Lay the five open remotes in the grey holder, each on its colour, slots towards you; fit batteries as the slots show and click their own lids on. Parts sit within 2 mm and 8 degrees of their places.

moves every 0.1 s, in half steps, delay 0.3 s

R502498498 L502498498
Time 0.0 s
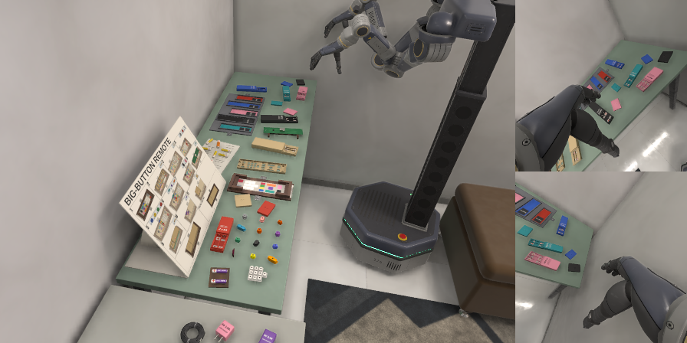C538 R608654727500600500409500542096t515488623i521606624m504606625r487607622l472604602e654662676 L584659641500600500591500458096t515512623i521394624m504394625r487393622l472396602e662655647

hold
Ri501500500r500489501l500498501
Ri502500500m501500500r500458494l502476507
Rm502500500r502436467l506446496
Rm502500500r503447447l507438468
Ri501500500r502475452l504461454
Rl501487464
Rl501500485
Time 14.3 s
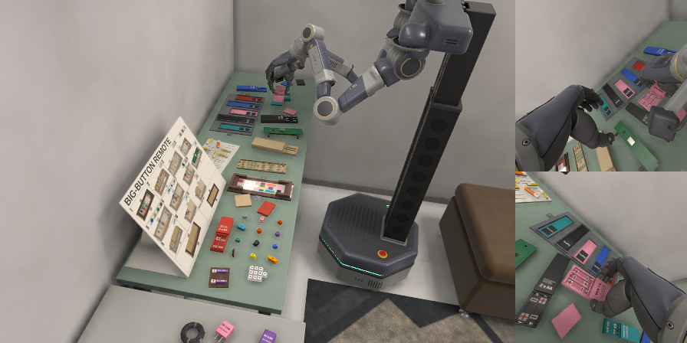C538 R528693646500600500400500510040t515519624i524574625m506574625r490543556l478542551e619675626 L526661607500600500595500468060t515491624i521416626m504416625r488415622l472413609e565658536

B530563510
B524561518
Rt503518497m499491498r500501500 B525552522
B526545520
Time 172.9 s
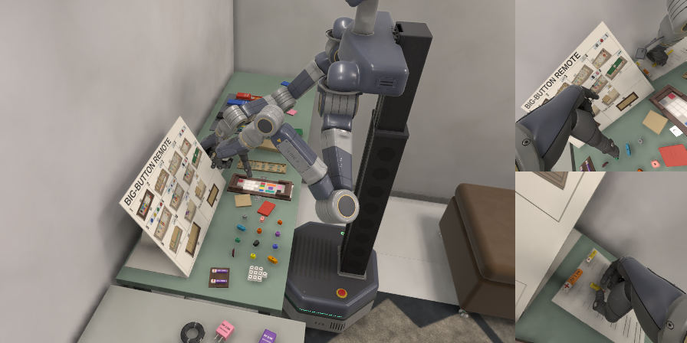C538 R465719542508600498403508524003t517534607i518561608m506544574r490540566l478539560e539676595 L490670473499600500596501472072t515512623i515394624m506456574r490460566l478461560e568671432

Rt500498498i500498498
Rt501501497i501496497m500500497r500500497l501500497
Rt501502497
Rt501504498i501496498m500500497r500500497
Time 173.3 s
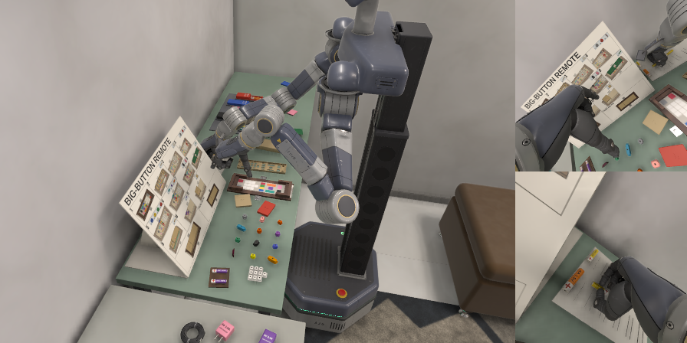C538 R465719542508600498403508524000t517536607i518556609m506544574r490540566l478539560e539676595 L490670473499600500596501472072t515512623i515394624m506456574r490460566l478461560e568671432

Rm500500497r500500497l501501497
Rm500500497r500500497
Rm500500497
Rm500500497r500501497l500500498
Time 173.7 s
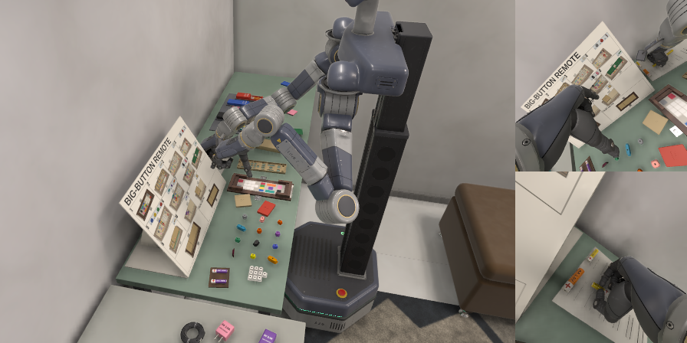C538 R465719542508600498403508524000t518535606i519556608m506544570r490540562l479539556e539677595 L490670473499600500596501472072t515512623i515394624m506456574r490460566l478461560e568671432

R504500499
Rm500500497l500501498
R502502498
Rm500501498r499501499l500501499
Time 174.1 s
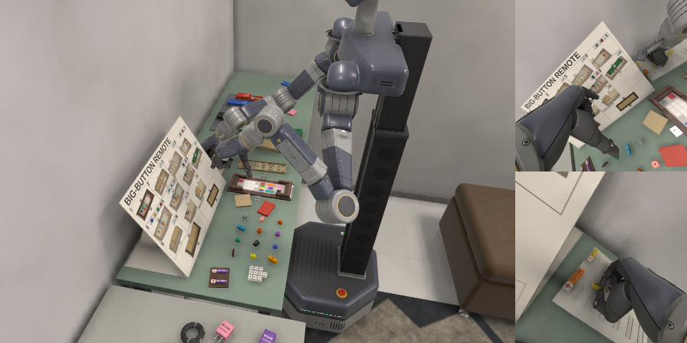C538 R465719542508600498403508524000t518535606i519555608m506544567r490541559l479540554e539677595 L490670473499600500596501472072t515512623i515394624m506456574r490460566l478461560e568671432

hold
hold
R502498498
R502494498
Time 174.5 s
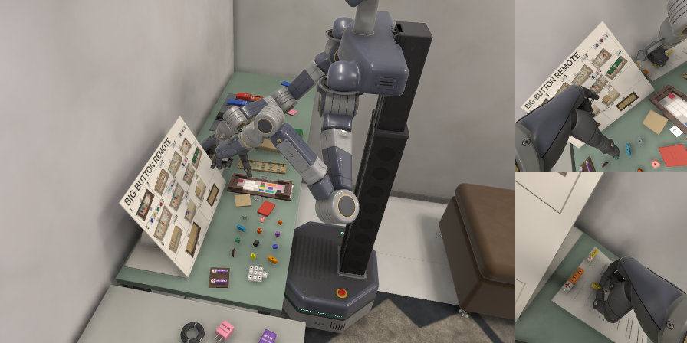C538 R465719542508600498403508524000t518535606i519555608m506545564r490542558l479541552e539677595 L490670473499600500596501472072t515512623i515394624m506456574r490460566l478461560e568671432

R502482498
R504470499
R509458509502496500500
R512452524502490500500
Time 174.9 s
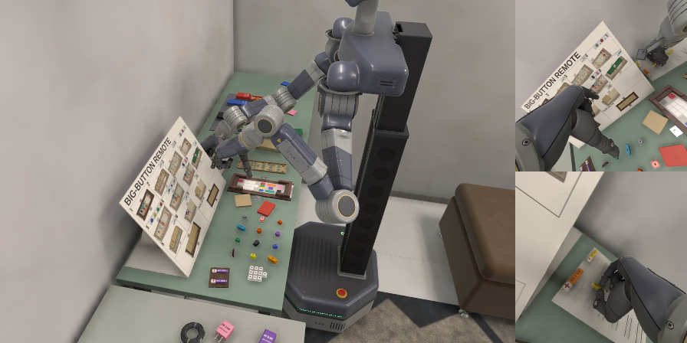C538 R465716543508600498403508524000t518535606i519555608m506545564r490542558l478541552e539676595 L490670473499600500596501472072t515512623i515394624m506456574r490460566l478461560e568671432

R520462544502480502500
R527476561501470504500
R532486570499466504500
R532490570499464504500e554522569
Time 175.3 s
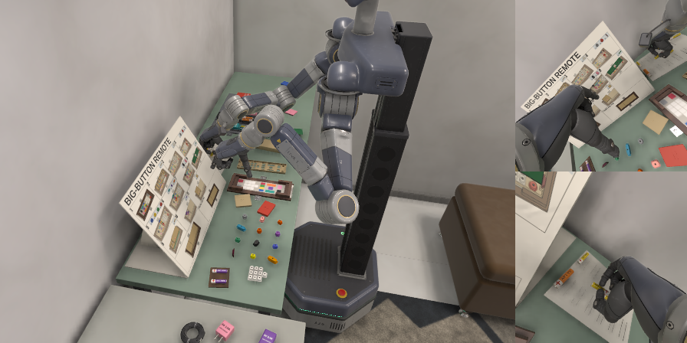C538 R467708548507600499401507516000t518535606i519555608m506545564r490542558l478541552e540677600 L489670473499600500596501472072t515512623i515394624m506456574r490460566l478461560e569671432

R530492567501464504500
R528494567501464504500
R528496567499464504500
R528498569499464504500
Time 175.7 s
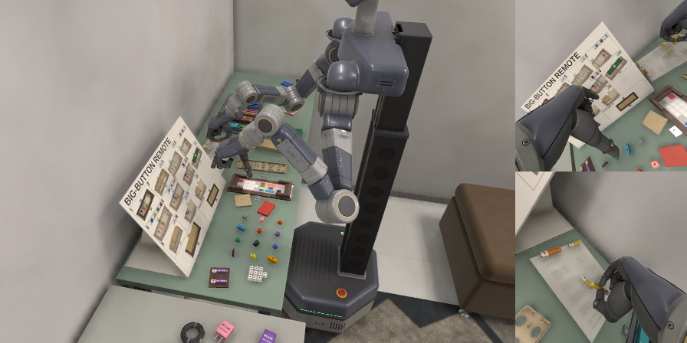C538 R473705565503600500401503489000t518535606i519555608m506545564r490542558l478541552e553683614 L490670473499600500596501472072t515512623i515394624m506456574r490460566l478461560e568671432

R528500569499464504500
R530500569499464504500e543500537
R529500571499464504500e535494538
R529500573499464504500
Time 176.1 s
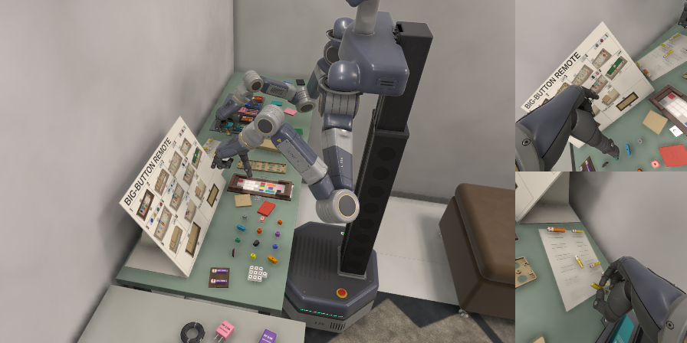C538 R479704580499600499407499462000t518535606i519555608m506545564r490542558l478541552e567687620 L490670473499600500596501472072t515512623i515394624m506456574r490460566l478461560e568671432

R531502572500464502500
R531504572498464502500
R529504571498464502500
R530506569497464504500
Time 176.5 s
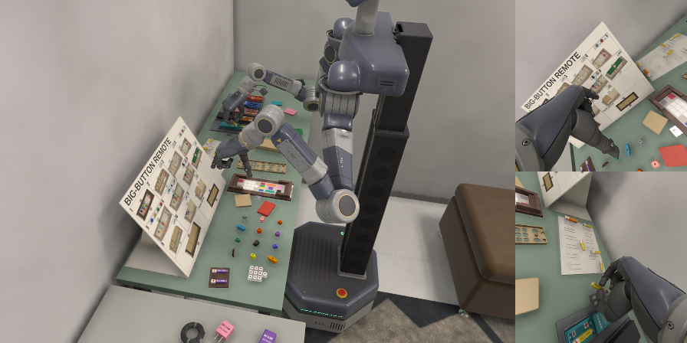C538 R485703597496600497421495439000t518535606i519555608m506545564r490542558l478541552e576688625 L490670473499600500596501472072t515512623i515394624m506456574r490460566l478461560e568671432

R528506569497464504500
R530506569498464502500
R530508569496464501500e482460552
R530510569496464501500e478456553
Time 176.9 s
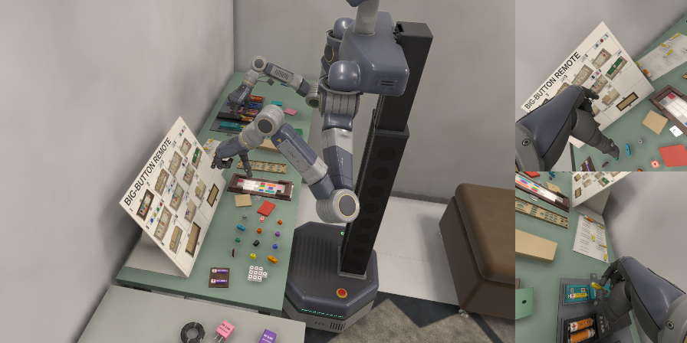C538 R491704613494600493441491420000t518535606i519555608m506545564r490542558l478541552e579685631 L490670473499600500596501472072t515512623i515394624m506456574r490460566l478461560e568671432

R530512569496464499500e470454548
R528516567496466499500e465452545
R525518559498468502500
R523520546498474502500
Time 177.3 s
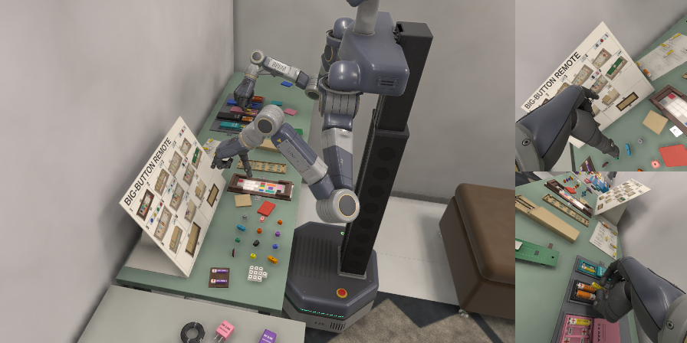C538 R497706630496599488465488407000t518535606i519555608m506545564r490542558l478541552e579679639 L490670473499600500596501472072t515512623i515394624m506456574r490460566l478461560e568671432

R516524527498484500500
R510528512
R508520501
hold
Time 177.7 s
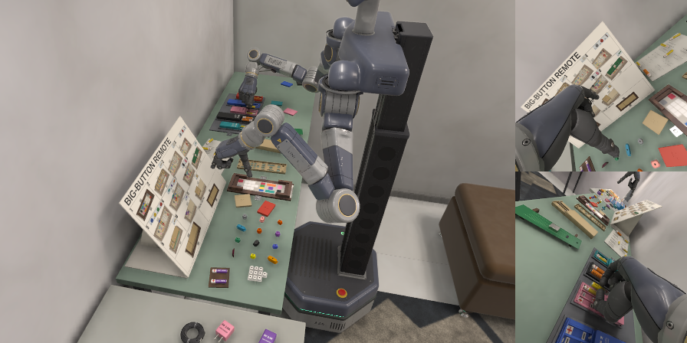C538 R501711641497599485483485403000t518535606i519555608m506545564r490542558l478541552e576674644 L490670473499600500596501472072t515512623i515394624m506456574r490460566l478461560e569671432

hold
hold
hold
hold
hold
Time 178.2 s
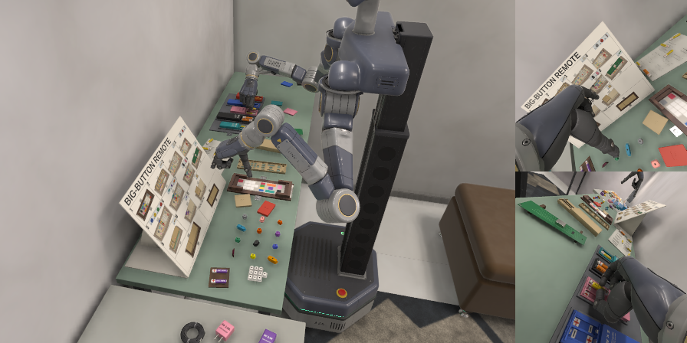C538 R502713641497599485483485403000t518535606i519555608m506545564r490542558l478541552e576674644 L490670473499600500596501472072t515512623i515394624m506456574r490460566l478461560e569671432

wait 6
R503508494500502498500
R501514494
R503514494500502498500
R505510495t500503499i500497499
R505506495t500501500i500499500
Rt500499500i500501500
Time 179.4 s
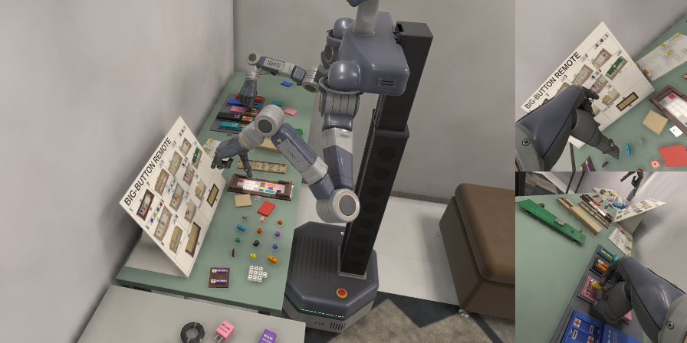C538 R501716641498599485481485403000t518535606i519555608m506545564r490542558l478541552e576675643 L490670473499600500596501472072t515512623i515394624m506456574r490460566l478461560e568671432

Rt500497500i500502500
Rt500496501i500504500
Rt500499500i499505500m500499504r500499503l500499502
Rm500500506r500499504l500500503
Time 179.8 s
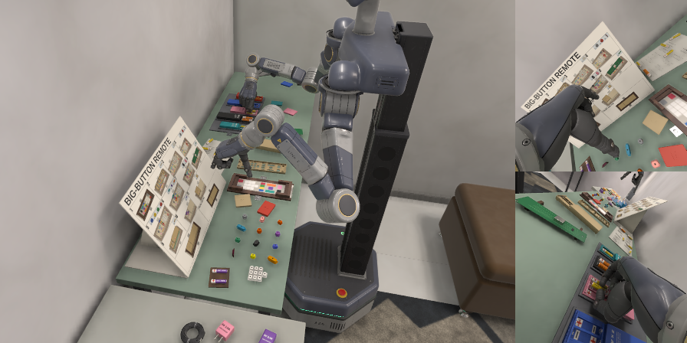C538 R501716641498599485481485403001t518534606i519556608m506545564r490542558l478541552e576675643 L490670473499600500596501472072t515512623i515394624m506456574r490460566l478461560e569671432

Rm500500506l500499504
Rm500500506l500500503
R505496497504500499500m500499504r500500502
R505492495508500499500m500499503r500500502l500500502
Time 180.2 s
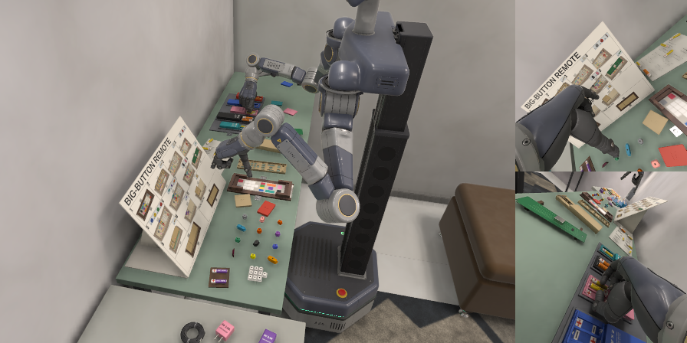C538 R501716641498599485481485403005t517533606i518561608m506544568r490541561l478541555e576675643 L490670473499600500596501472072t515512623i515394624m506456574r490460566l478461560e568671432

R505492493516498499500
R505494493521496497500t500504501i500496500m500500501r500500503l501499503
R505496495516498499500i500495500l501499502
R505498495508500499500t500504500i501495500
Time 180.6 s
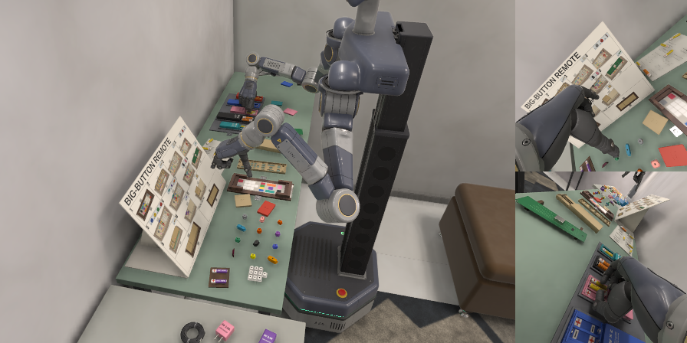C538 R501715641499599490481490402004t517533606i518561608m506543573r490541563l478540558e577675643 L490670473499600500596501472072t515512623i515394624m506456574r490460566l478461560e568671432

Ri501495500
R505502497i501495500
R503504496t500501500i500495499
R503506494t500502500
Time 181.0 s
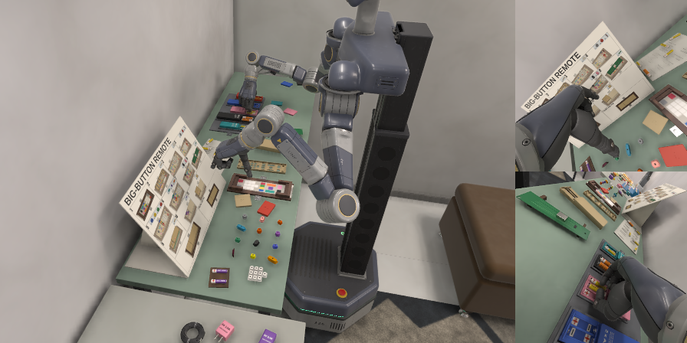C538 R502714641500600500482500402000t518537607i519557608m506543574r490541566l479539560e577675643 L490670473499600500596501472072t515512623i515394624m506456574r490460566l478461560e568671432

R505512495t500503500
R505520497t500504500i500499500
R505522497t500504500
R505524495t500501499i500498499l500500499
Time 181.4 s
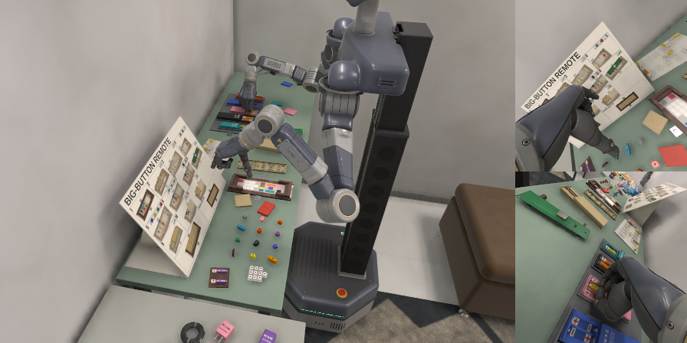C538 R502715641500600500482500402000t518538606i519552608m506543574r490541566l479539560e577675643 L490670473499600500596501472072t515512623i515394624m506456574r490460566l478461560e568671432

R507524497t501502499i501496499m500500497r500500497l501500497
R507524497
Rm500500497r500500497
Rm500500497r500500497l500500498
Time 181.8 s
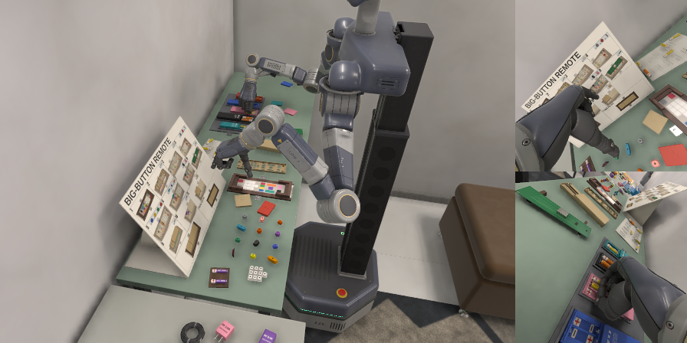C538 R501717641499600500482500402000t517540605i519552606m506543574r490541566l478539559e577675642 L490670473499600500596501472072t515512623i515394624m506456574r490460566l478461560e568671432

hold
Rm500500497r500500497l500500498
Rm500500497r500501497l501501498
hold
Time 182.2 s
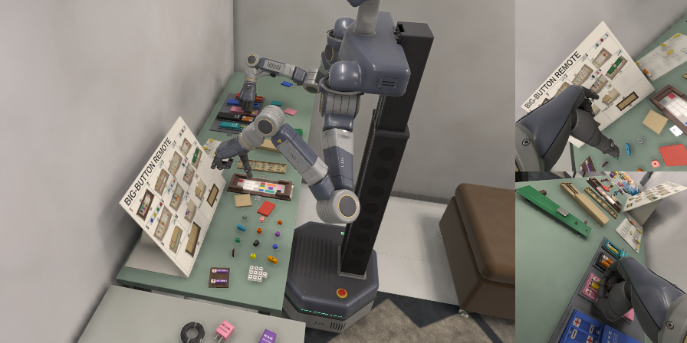C538 R501717641499600500482500402000t518540604i520551605m506543570r490540562l479539556e577675642 L490670473499600500596501472072t515512623i515394624m506456574r490460566l478461560e568671432

Rm500500497r500501498l500501498
hold
hold
hold
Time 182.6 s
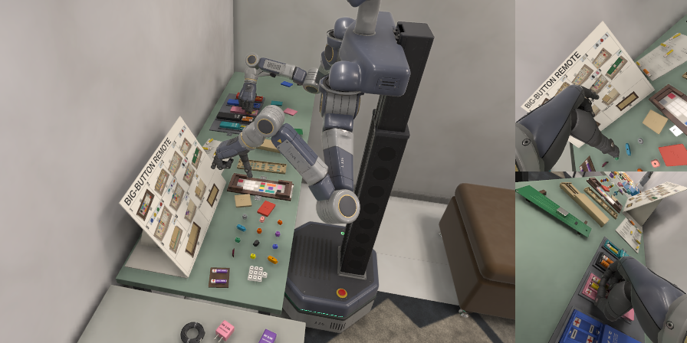C538 R501717641499600500482500402000t518540604i520551605m506543567r490541559l479540554e577675642 L490670473499600500596501472072t515512623i515394624m506456574r490460566l478461560e568671432

hold
hold
hold
hold
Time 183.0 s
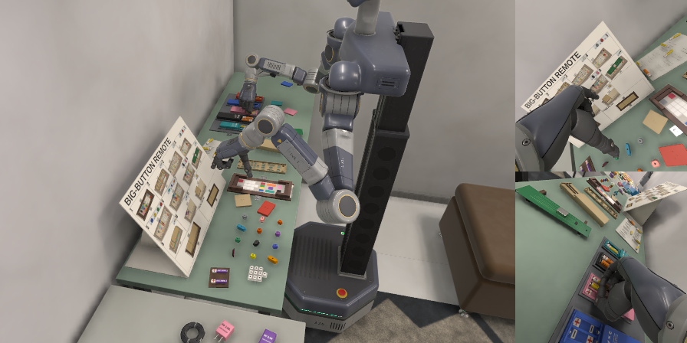C538 R501717641499600500482500402000t518540604i520551605m506543565r490541558l478541553e577675642 L490670473499600500596501472072t515512623i515394624m506456574r490460566l478461560e568671432

hold
hold
hold
hold
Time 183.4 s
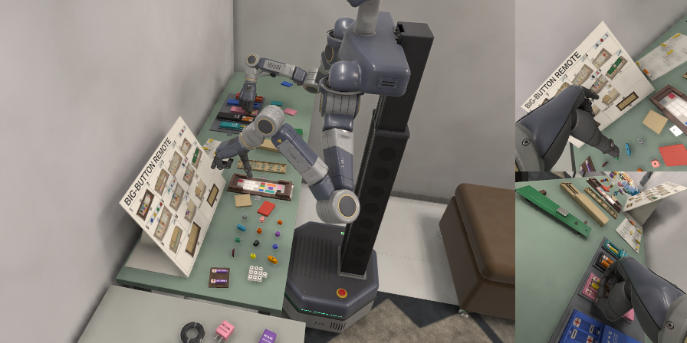C538 R501717641499600500482500402000t518540604i520551605m506543565r490541558l478541553e577675642 L490670473499600500596501472072t515512623i515394624m506456574r490460566l478461560e568671432

hold
hold
R507508497t500502501i500498501m500501500r500501500
R507494497t500499501i499502501m500500503r500500502l500500502
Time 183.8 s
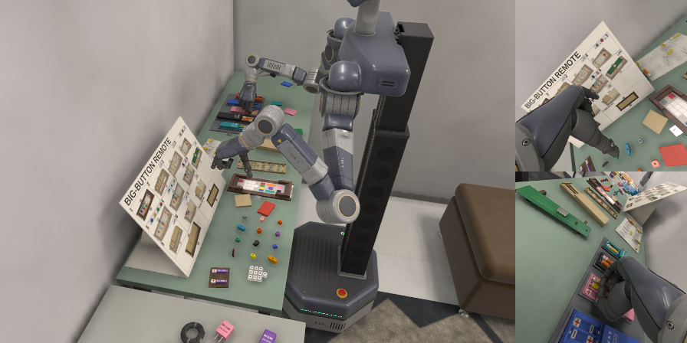C538 R501717641499600500482500402000t518540604i520551605m506543565r490541558l478541553e577675642 L490670473499600500596501472072t515512623i515394624m506456574r490460566l478461560e568671432

R507478497t500495502i499508502m500500506r500499504l501499505e479476519
R504464490t500493502i498509501m500501507r500497505l500499505
R489460464502500500500t500494501m500500506l500500503
R476464435502502500500t500497500r500499503l500500502
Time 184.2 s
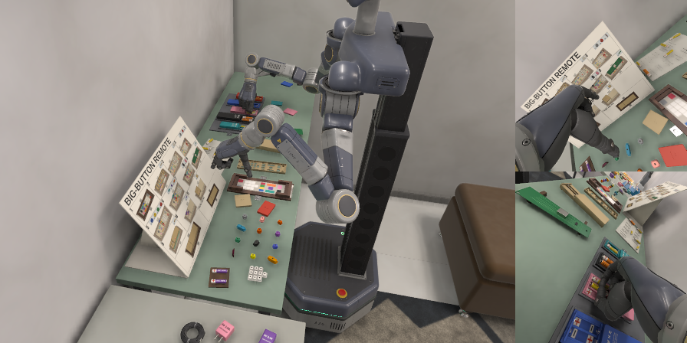C538 R502716641500600500482500402000t518539605i519552607m507544566r490542559l478540554e577675643 L489670473499600500596501472072t515512623i515394624m506456574r490460566l478461560e568671432

R466476418502504500500m500500502
R462484409502504498500m500500501
R460488407502504498500r500501501l500500501
R458492404502504500500r500501501e445486487
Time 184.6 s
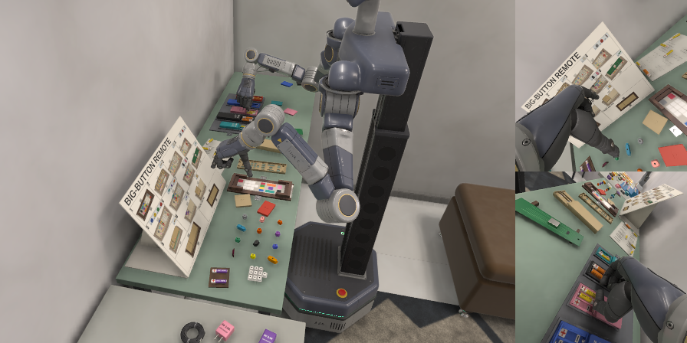C538 R497708632500600501481501402004t518533606i518560608m507544573r490539564l478540558e573674642 L490670473499600500596501472072t515512623i515394624m506456574r490460566l478461560e568671432

R460494405502504500500r500501501e445484487
R460494407502506500500e442484481
R460496405502506500500r500500501e441484477
R460498405502504500500l501499500e439482474
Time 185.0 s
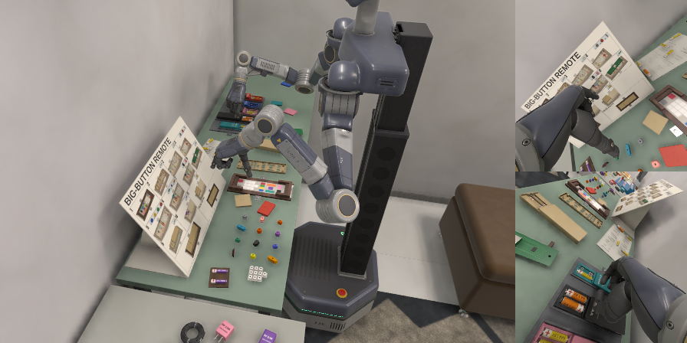C538 R487706612501600503478503403004t518533606i518561608m507544574r490540565l478540559e563674639 L490670473499600500596501472072t515512623i515394624m506456574r490460566l478461560e568671432

R460500407502504500500e438482470
R460500407502506500500e438480466
R460502405e439478460
R460502405502504502500e440474456
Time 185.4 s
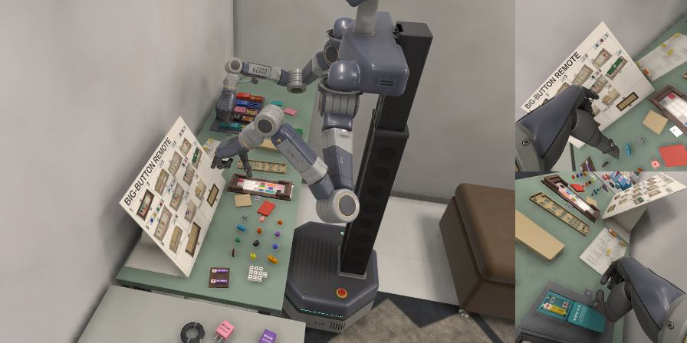C538 R477705592502600504474505404004t518533606i518561608m507544574r490540566l479539560e551671633 L490670473499600500596501472072t515512623i515394624m506456574r490460566l478461560e568671432

R460504407502506502500
R462506409502506500500
R462508407502504500500
R462508407502504500500
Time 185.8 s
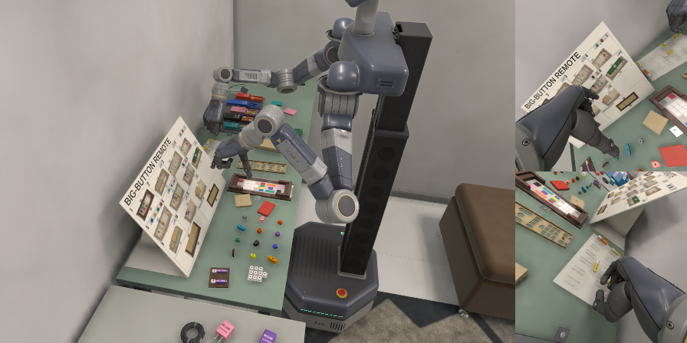C538 R466705569502600506470506405004t518533606i518561608m507544574r490540566l479539559e539667623 L489670473499600500596501472072t515512623i515394624m506456574r490460566l478461560e568671432

R462510407502504500500
R463514411502504500500
R468516420502504502500
R476520434502504502500
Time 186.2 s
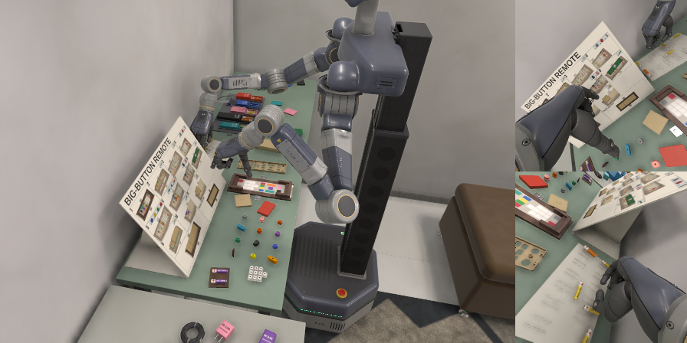C538 R456707548503600507467508406004t518533606i518561608m507544574r490540566l479539559e528661608 L490670473499600500596501472072t515512623i515394624m506456574r490460566l478461560e568671432

R486522457
R497522479
R505512495
R508502501
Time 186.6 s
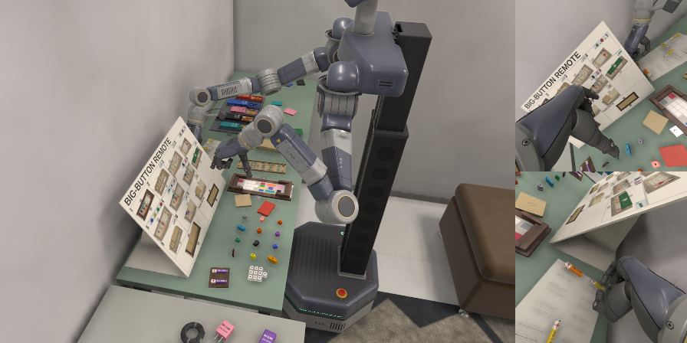C538 R449711534504600508465509407004t518533606i518561608m507544574r490540566l479539559e523655592 L489670473499600500596501472072t515512623i515394624m506456574r490460566l478461560e568671432

R508498501
hold
hold
hold
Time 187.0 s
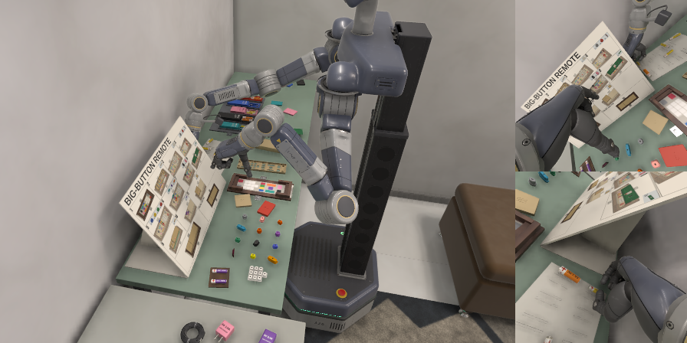C538 R448713533503600508464508407004t518533606i518561608m507544574r490540566l479539559e523655591 L490670473499600500596501472072t515512623i515394624m506456574r490460566l478461560e568671432

hold
hold
hold
hold
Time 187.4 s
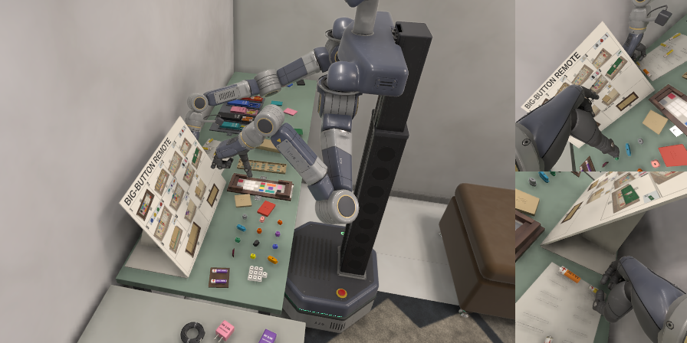C538 R448713533503600508464508407004t518533606i518561608m507544574r490540566l479539559e523655591 L490670473499600500596501472072t515512623i515394624m506456574r490460566l478461560e568671432

R512512502
R512524502500500500500
R510528502
R510522500t500504500i501496500
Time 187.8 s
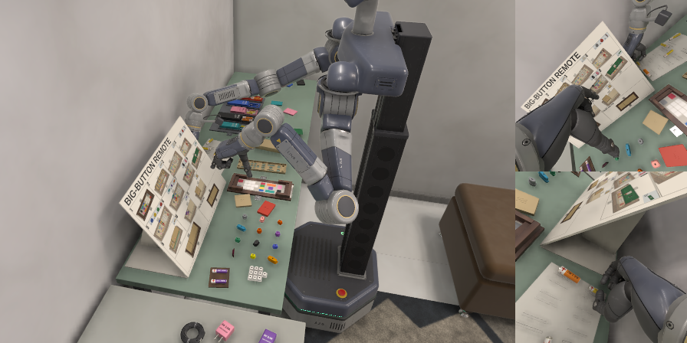C538 R449715533503600508464508407004t518533606i518561608m507544574r490540566l479539559e523656591 L490670473499600500596501472072t515512623i515394624m506456574r490460566l478461560e568671432

R510512500t500505500i501495500
R508504501i501495500
Ri500495500
Rt500499499i500498499r500500499
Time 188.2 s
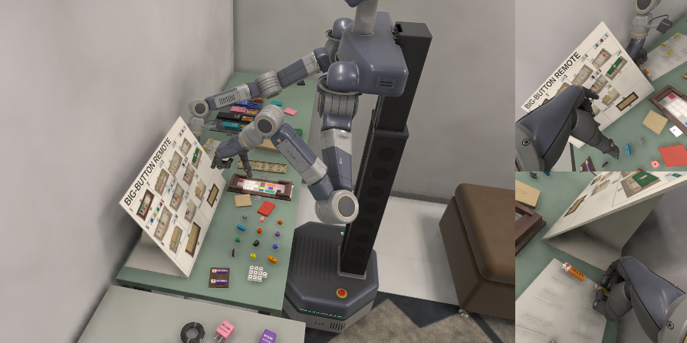C538 R449719533503600508465508407000t518536606i519558608m507544574r490540566l479539559e524657589 L490670473499600500596501472072t515512623i515394624m506456574r490460566l478461560e568671432

Rt500502497i500497497m500500497r500500497l500501498
Rl500500497
Rt501505498i501496498m500500497r500500497
Rm500500497r500500497l501500498
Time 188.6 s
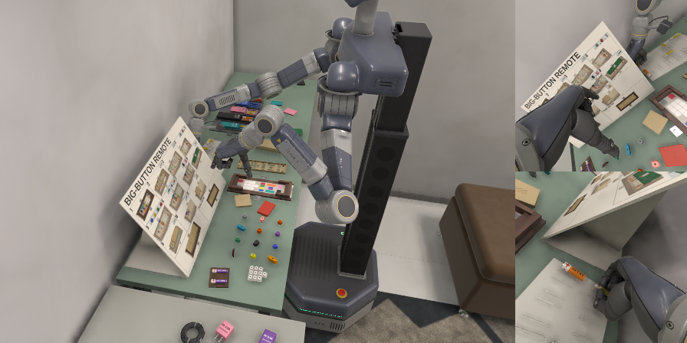C538 R449719533503600508464508407000t517535606i519556608m507544573r490540565l479539559e524657589 L490670473499600500596501472072t515512623i515394624m506456574r490460566l478461560e568671432

Rm500500497r500500497l501501498
Rm500500497r500500497l501501498
R510496502
R510492502m500500497r500501498l500500498
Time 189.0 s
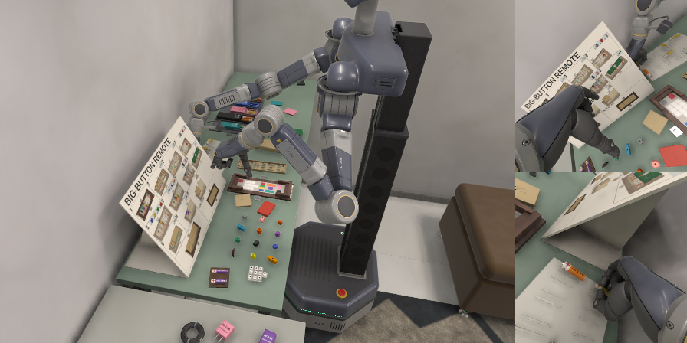C538 R449720533503600508464508407000t518536606i519556608m507544569r490540562l479539556e524657589 L490670473499600500596501472072t515512623i515394624m506456574r490460566l478461560e568671432

R508482501
R508468501
R514456514m500501498r499501499l500501499e490482523
R523450534500498500500e497490546
